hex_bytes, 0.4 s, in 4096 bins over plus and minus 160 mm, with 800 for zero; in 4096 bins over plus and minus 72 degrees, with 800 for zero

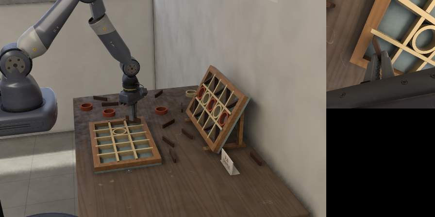R -142 705 1507, 0 100 -1, -54 0 -84, 7. Base. Camera 755, -1 41 91, 100 2 0

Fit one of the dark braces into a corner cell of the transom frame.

80280886C80C7FC800FF9800800800
